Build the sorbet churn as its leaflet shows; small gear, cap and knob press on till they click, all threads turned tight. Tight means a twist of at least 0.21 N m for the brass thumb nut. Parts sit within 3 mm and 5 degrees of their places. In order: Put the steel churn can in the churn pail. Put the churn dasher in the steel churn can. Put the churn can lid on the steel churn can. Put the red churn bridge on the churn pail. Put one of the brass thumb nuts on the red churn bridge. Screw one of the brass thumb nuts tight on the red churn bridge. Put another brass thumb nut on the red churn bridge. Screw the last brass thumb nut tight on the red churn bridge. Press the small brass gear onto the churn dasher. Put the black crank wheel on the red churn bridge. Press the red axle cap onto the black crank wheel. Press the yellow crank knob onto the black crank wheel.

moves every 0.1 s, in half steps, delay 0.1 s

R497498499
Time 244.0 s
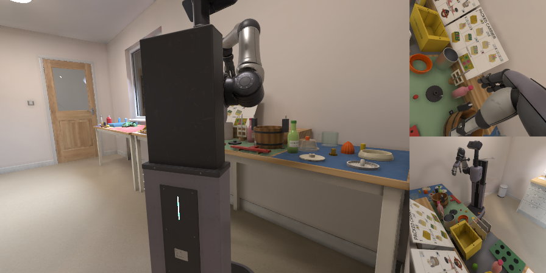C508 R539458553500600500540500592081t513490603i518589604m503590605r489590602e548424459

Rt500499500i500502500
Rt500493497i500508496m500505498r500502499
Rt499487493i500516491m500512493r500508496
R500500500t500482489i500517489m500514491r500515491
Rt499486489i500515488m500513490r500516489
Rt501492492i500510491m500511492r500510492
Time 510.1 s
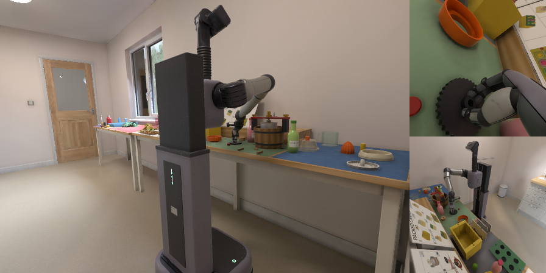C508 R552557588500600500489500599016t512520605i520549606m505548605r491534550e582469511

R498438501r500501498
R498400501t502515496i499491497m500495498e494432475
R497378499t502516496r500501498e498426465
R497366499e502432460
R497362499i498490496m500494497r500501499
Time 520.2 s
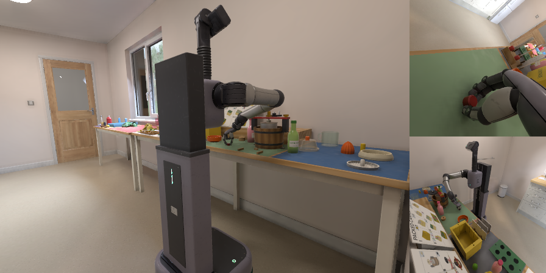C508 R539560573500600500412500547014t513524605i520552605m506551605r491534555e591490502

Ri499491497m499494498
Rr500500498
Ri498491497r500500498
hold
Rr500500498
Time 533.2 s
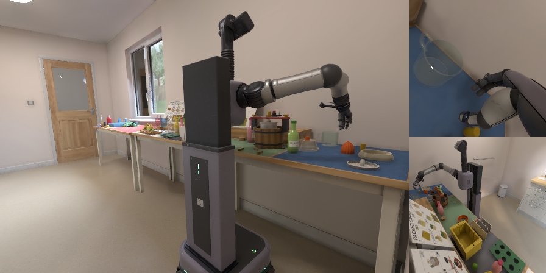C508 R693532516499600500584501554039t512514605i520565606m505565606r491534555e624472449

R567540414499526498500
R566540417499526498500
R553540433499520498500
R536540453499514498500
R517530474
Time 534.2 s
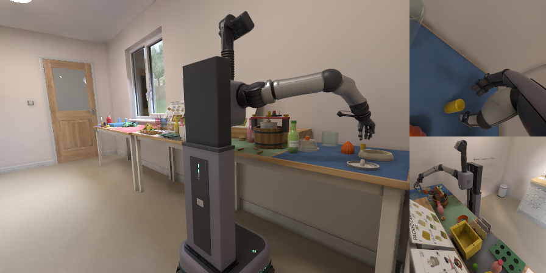C508 R706544499500600500593500538039t512514605i520565606m505565606r491534555e626476450

R499518503
R499538504
R499554503
R499556503
R498540501499500498500
hold
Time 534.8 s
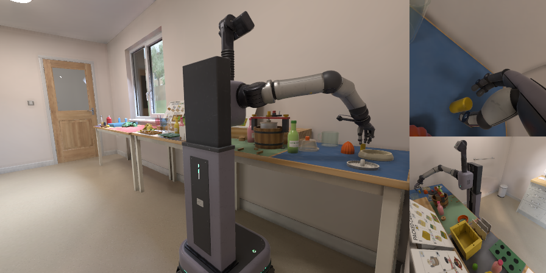C508 R706551499500600500593500538039t512514605i520565606m505565606r491534555e627478453

hold
Rt500506500i500495500m500495500
Ri500494500
Rt500506500i500493500m500495500
Rt500505500i500493500m500494500
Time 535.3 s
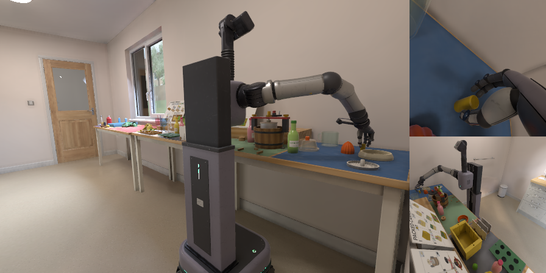C508 R706553499500600500593500538030t512519605i520560606m505561606r491534555e627478454

Rt500505500i500493500m500495500
Rt500505500i500493500m500494500
Rt500505500i500493500m500494500
Rt500503500i500496500m500494500
Rt500500499i499499499
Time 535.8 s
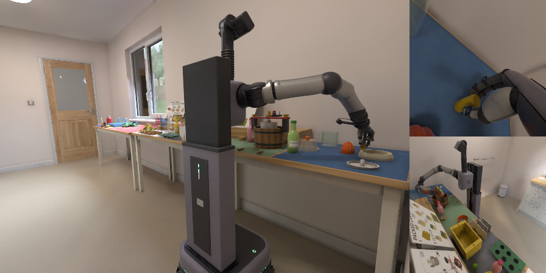C508 R706553499500600500593500538017t512524605i520552606m505554606r491534555e627478454

Rt501508497i499495498m500498498
Rt502514496i499493498m500497498r500500497
Rm500497498
Rt501512497m500496498
Rm500495498r500500498
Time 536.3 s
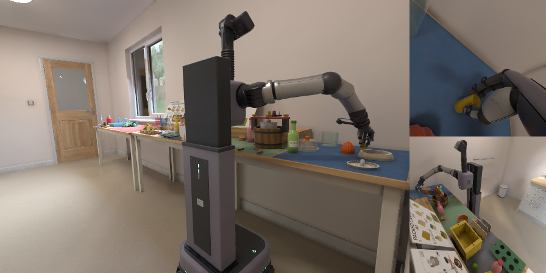C508 R706553499500600500593500538014t512525604i521551606m505553605r491534553e627478454

Ri498493497r500500498
hold
Rt502512497r500500498
Rr500500498
Rt502513497i499492498r500501498
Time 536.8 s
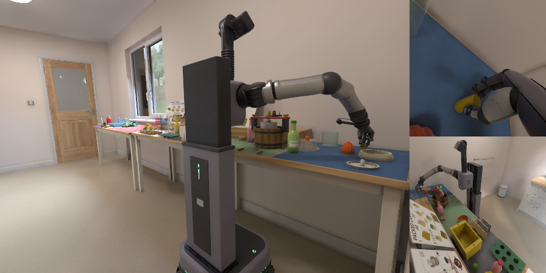C508 R706553499500600500593500538014t512525604i520551605m505553605r491534550e627478454

R498494501t502513496m500494498r500501498
R496466501r500501498e496498487
R491436505t502513496e488486474
R469410520500496500500m500494497r500501499e481482460
R443400539500490500500
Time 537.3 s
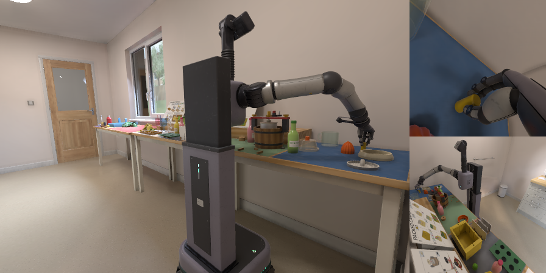C508 R706550499500600500593500538013t512525604i521550606m505553605r491535547e627477452

R413404556500486500500
R396410568500482500500t503515495i497492497m500493497
R385416576500480500500
R380418579500480500500i498491497
R379418582498480501500
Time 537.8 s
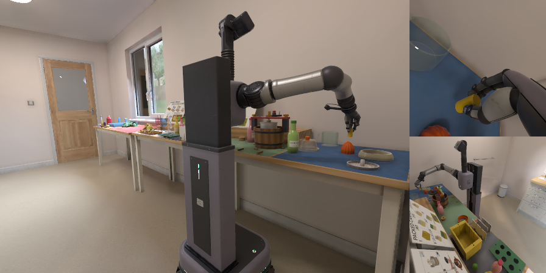C508 R690531510500600500588499547014t513525604i520550606m506552605r491536547e621474442

R377420582498480501500
R377420582498480501500
R378422580500478500500e499472511
R378422580501478502500
R378422580501478502500
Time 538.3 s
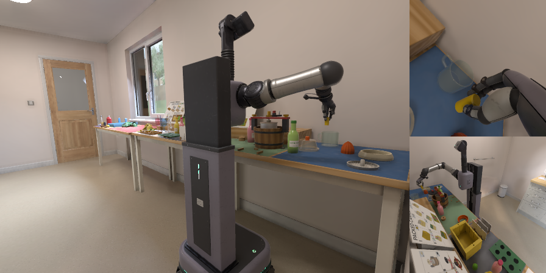C508 R669518524501600500582499557013t513526604i521550606m506552605r491536547e620470442

R378422580501480502500
R378420580500480500500
R376420580500480500500
R378422580500480500500e493430557
R378422580500480500500
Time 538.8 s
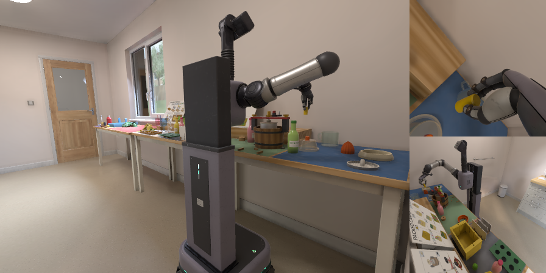C508 R644501541501600500573499568013t513526604i521550606m506552605r491536547e619456450

R378426580501478502500
R380436579501478502500
R389454572500480500500
R418492553500486500500e491466553
R449526533
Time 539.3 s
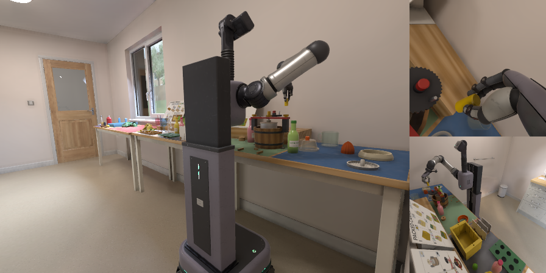C508 R624490554501600500564500577013t513526604i521550606m506552605r491536547e617445461

R477538513
hold
hold
hold
hold
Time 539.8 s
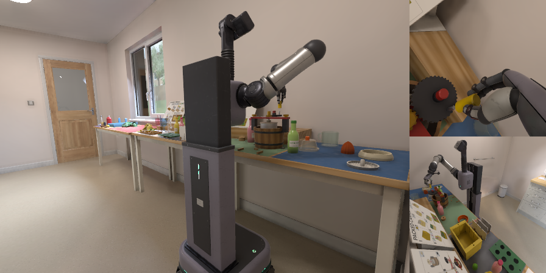C508 R618494558501600500561499579013t513526604i521550606m506552605r491536547e617444465

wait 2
R496510499508500498500
R492520496515500495500
R492526494515500495500
R492528496
R496528499
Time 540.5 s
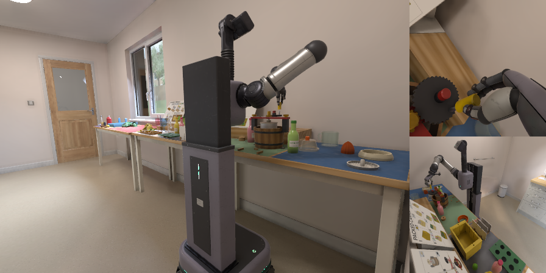C508 R618497557502600506561494579013t513526604i521550606m506552605r491536547e617446462

R496530501
R497530503
R496528501
R499522503
hold
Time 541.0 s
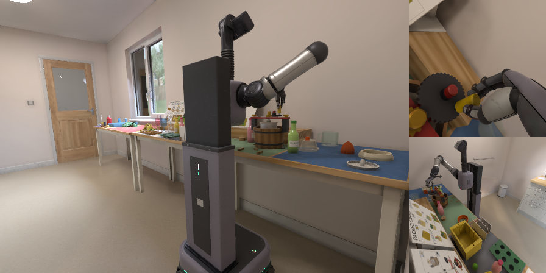C508 R617502558503600507561492579013t513526604i521550606m506552605r491536547e618447463

hold
hold
hold
R498504501t504518494i497489496m499492497
R498510501t505526489i496485494m499488495
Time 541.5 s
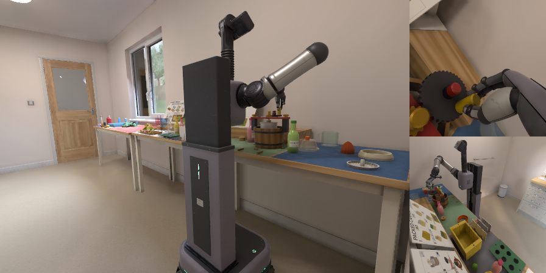C508 R617503558503600507561492579013t513526604i521550606m505552605r491536547e619447463

R498516501t505528488i496484493m499487494
R498522501t504528488
R497526503500500500500
R497530503
hold
